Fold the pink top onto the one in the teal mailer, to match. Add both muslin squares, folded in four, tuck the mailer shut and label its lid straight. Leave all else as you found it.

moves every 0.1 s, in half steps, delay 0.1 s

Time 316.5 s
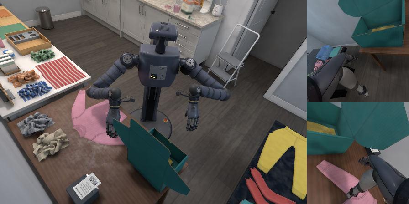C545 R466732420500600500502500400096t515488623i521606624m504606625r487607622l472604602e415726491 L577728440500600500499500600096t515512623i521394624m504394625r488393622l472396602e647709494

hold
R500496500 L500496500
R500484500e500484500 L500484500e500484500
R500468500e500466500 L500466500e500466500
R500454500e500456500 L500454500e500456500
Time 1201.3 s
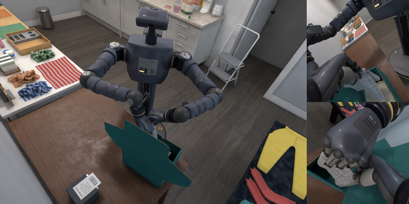C545 R502698387474597499582521446000t518538624i522552626m505548625r487547621l472548609e429660442 L517698410481598509582521446000t514463624i521450626m505450625r488452622l473451609e602669440

R476526514511500512500 L476526514508502512500
R476526514511500512500 L476524514510500511500
R478524513508500512500 L480524514510500511500
R487514509505500506500 L488516508506500508500
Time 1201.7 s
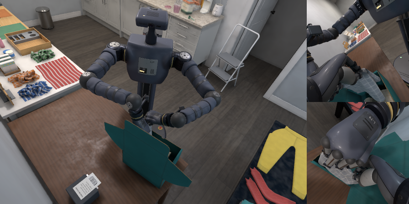C545 R497704391466594506579532448000t518539624i522552626m505548625r487547621l472548609e428661442 L511703413473595516579531447000t514462624i521450626m505450625r488453622l473451609e600675440

hold
hold
R500498500
hold
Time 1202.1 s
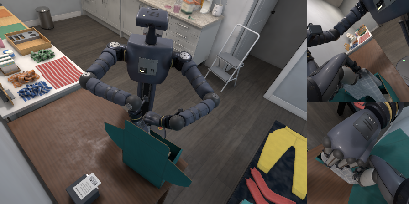C545 R496705392464593507579534448000t518539624i522552626m505548625r487547621l472548609e428661442 L510705413470594517578534448000t514462624i521450626m505450625r488453622l473451609e600676440

hold
R500498500
hold
hold
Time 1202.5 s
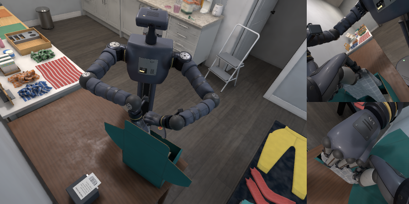C545 R496705392464593507579534448000t518539624i522552626m505548625r487547621l472548609e428661442 L510705413470594517578534448000t514462624i521450626m505450625r488453622l473451609e600676440

hold
R517494489495500494500 L518494491495500491500
R534488478491500487500 L535488480490500485500
R541486475489500483500 L541484475489498483500
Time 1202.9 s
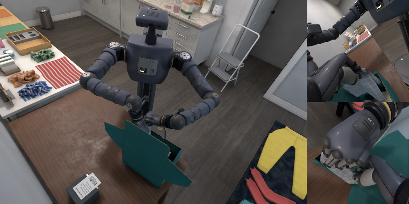C545 R500703389469595504580529447000t518539624i522552626m505548625r487547621l472548609e429661442 L514703411476596514580528447000t514462624i521450626m505450625r488453622l473451609e601674440

R540488473487500484500 L541488475489498483500
R540488473487500484500 L541488475488500481500
R538488474487500482500 L541486475488500481500
R538488474488500481500 L538486474488500481500
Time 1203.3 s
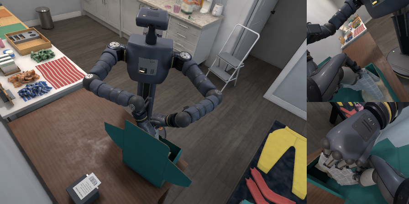C545 R509701383481598496583513445000t518538624i522552626m505548625r487547621l472548609e433663441 L524701405488599506583513446000t514462624i521450626m505450625r488452622l473451609e602668440

R540490473489500483500 L540488473489500483500
R544494471488500486500 L545494473490500485500
R547502469491500487500 L550502470491500487500
R551506468492500488500 L551506468492500488500
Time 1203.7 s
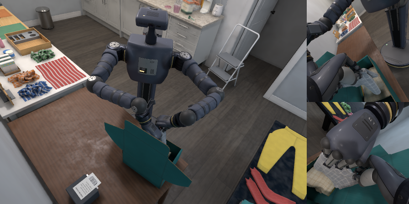C545 R518699377491599489583501445000t518538624i522552626m505548625r487547621l472548609e437665441 L532699399499600499584500445000t514462624i521450626m505450625r488452622l473451609e602665440

R550506466492500488500 L551506468492500488500
R548506467492500488500 L549506469492500488500
R549506469491500487500 L549504469492500488500
R549506469489500488500 L549504469492500488500
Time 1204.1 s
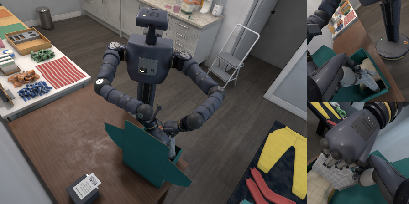C545 R529701370500599484583491445000t518538624i522552626m505548625r487547621l472548609e446667440 L543701392507600493583490445000t514462624i521450626m505450625r488452622l473451609e603663441

R546508470490500489500e539492498 L546508470492500488500
R530518480494500492500e521488498 L530518480495500489500m500512493e503494501
R512526489497500495500e505500502 L513528491496500493500
R503532496497500495500e497508499 L505530497
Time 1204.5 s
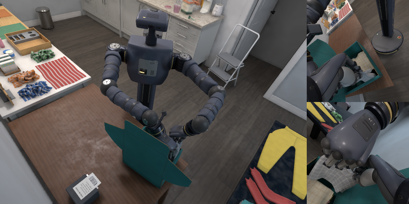C545 R538704364507597479582482446000t518539624i522552626m505548625r487547621l472548609e454667439 L552704386515598488582481446000t514462624i522450626m506450626r488453622l473451609e604663441

R499534498 L501534502498500496500
R491526505 L492526506499500498500
R481518512501500502500 L482516513501500502500
R472514516504500503500e469512500 L475512517502500504500
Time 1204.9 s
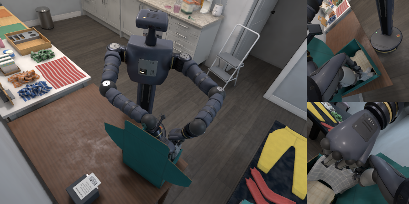C545 R537711365508597478582481446000t518539624i522552626m505548625r487547621l472548609e452670440 L551711387516598488582480446000t514462624i522450626m507450626r488453622l473451609e604665441

R471512517504500503500e468516503 L473512518504500503500
R471512517504500503500e468512503 L474512520504500504500
R472512516504500504500e471502501 L476512519504500504500
R475514517 L475514517504498503500
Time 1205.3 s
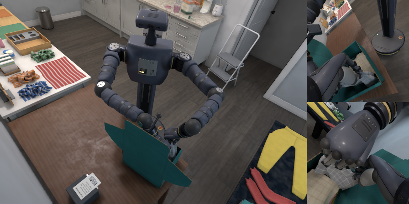C545 R531713369506598481582484445000t518539624i522552626m505548625r487547621l472548609e445672440 L545713391513599490582484445000t514462624i522450626m507450626r488453622l473451609e604667441

R475514517503500505500 L475514517504498503500
R472516516504500504500 L475514517504500504500
R474518515 L477518516504500504500
R476520514504500503500 L479520515504500503500
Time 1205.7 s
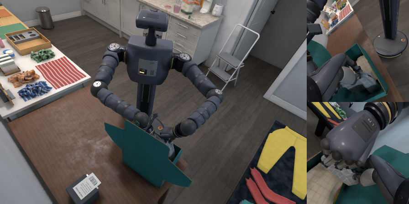C545 R526716372504598483583487445000t518539624i522552626m505548625r487547621l472548609e441673440 L541716394511599493583487445000t514462624i522450626m507450626r488453622l473451609e603669441

R478522513504500504500 L479520515504500503500
R478520513506500504500 L479522515504500503500e498506501
R476520514506500504500 L480520514504500504500
R477520516 L479518515504500504500
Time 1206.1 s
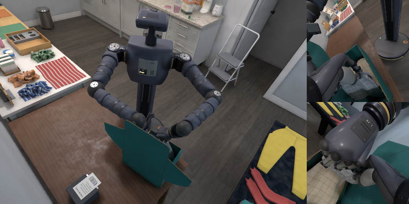C545 R521721376501599487583491445000t518539624i522552626m505548625r487547621l472548609e435675442 L535721398509600496583491445000t514462624i522450626m507450626r488453622l473451609e602672440

R479522515504498503500 L479520515504498503500
R478520513504498504500 L479520515504498503500
R479520513504500504500 L480522514504500503500
R479522513 L482522513504500503500
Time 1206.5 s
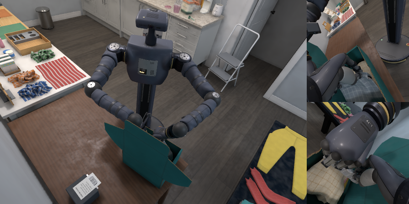C545 R516726379499599490583495445000t518539624i522552626m505548625r487547621l472548609e431677443 L531726401507600499583494445000t514462624i522450626m507450626r488453622l473451609e601675440

R481524512504500503500 L482522513504500503500
R483524511 L483522511504500503500
R482524509504500503500 L483524511
R480524510 L483524511504500503500
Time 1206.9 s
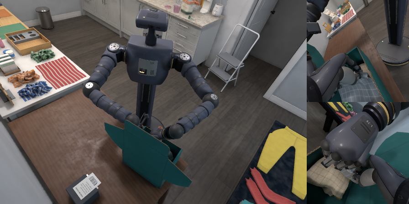C545 R512731381497600492583498445000t518539624i522552626m505548625r487547621l472548609e428679444 L527731403505600502583497445000t514462624i522450626m507450626r488453622l473451609e599678440

R483522511504500503500 L484524513
R483524511 L484524513502500504500
R483522511504500503500 L486522512
R490514507 L492512506503500501500
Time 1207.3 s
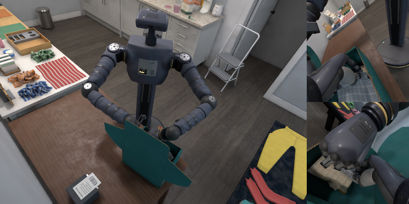C545 R509736384496600494583500445000t518539624i522552626m505548625r487547621l472548609e425682445 L523736406503600503583499445000t514462624i522450626m507450626r488453622l473451609e597682440

R496504502
hold
L501500502
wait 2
R496502500502500504500 L496504500503498505500
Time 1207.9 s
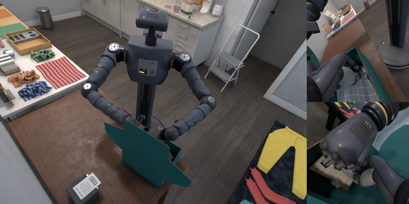C545 R508737384496600495583501445000t518539624i522552626m505548625r487547621l472548609e425682446 L523737406503600504583500445000t514462624i522450626m507450626r488453622l473451609e597682440

R489506501505500509500 L490508503505498511500
R487508502508500512500 L487510502507498514500
R487508502509498513500 L487508502509500513500e494512501
R491504500505498509500 L492506502506500508500e496506500
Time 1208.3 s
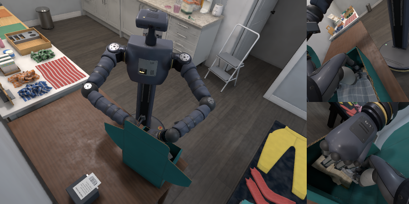C545 R506738385489599499583508445000t518539624i522552626m505548625r487547621l472548609e427681445 L520738407495599509584509446000t514462624i522450626m507450626r488453622l473451609e596685440

R496502500502500504500 L497502499502500504500e501502502
R498500501
hold
Rt503539478 Lt506461478
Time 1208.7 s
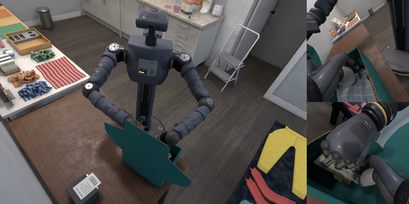C545 R505739385486599501583512445000t518539624i522552626m505548625r487547621l472548609e428680444 L519739407493599511583512446000t514462624i522450626m507450626r488453622l473451609e596686440

Rt502531484i497481491m500495496r500504501l499504500 Lt505469484i497517491m497508495r499496500l499497501
Rt499509496i499501499m499508500r500512501l498512501 L499500503t502490495i499499498m498496498r499485501l497488501
Rt497489500i499514499m499518501r500520500l499519501 Lt501510500i499484501m499487500r500482501l499479500
R498498501501500502500t497483501i499517499m500515500r500516500l501518500 L499498503501500502500t501516501i499481500m500482500r500481500l500483500
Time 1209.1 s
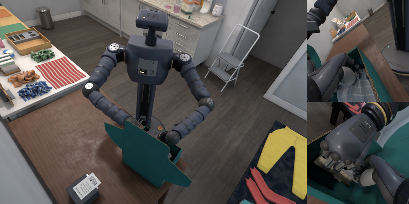C545 R505739385486599501583512445001t517541622i521556626m504557625r487558622l470560610e428680444 L519739407493599511583512446000t515460622i522445625m505445624r487440623l471440610e596686440

Rt497479501i499517498m500516500r501509499 Lt501520502i499481499m499483500r501489499l501490499
Rt499490501i500508500m500508500r500506500l502506499 Lt500510501i500492499m499491500l501495499
R501500502t500498500i500501500m500504500e501490497 Lt500502500i500498500m500498500
R499500503e499492498 L498500501
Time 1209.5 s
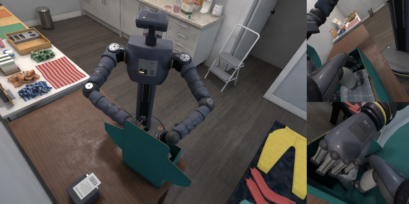C545 R505739385485599501583513445034t514522624i521572625m504571625r487569622l472571609e428680444 L519739407492599511583513446034t515478624i521429625m504429625r488430622l472429609e596686440

R498498501501500502500m500499500l500501500 L498498501
Li500501500
L498498501501500502500
hold
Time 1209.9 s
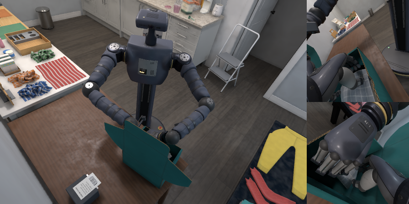C545 R504738385485599501583514446031t515524624i521570625m504570625r487571622l473572609e428679444 L519738407491599511583514446031t515476624i521430625m504430625r488429622l472427609e596686440

R499490503501500502500 L500492500503500501500
R499480503 L500480500
R498474501501500502500 L498474501501500502500
R498476501502500504500 L498474501502500504500
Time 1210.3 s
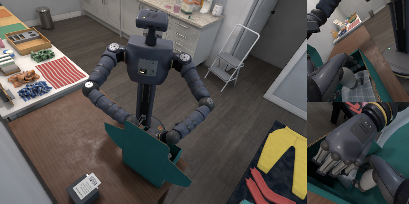C545 R504735385483599502583515446031t515524624i521570625m504570625r487571622l473572609e428677444 L519735407490599513583515446031t515476624i521430625m504430625r488429622l472427609e596685440

R500474500502500504500 L498474501502500504500
R501474502 L501474502
R503464501499500498500 L504464500
R508448498496500496500 L508448498496500497500
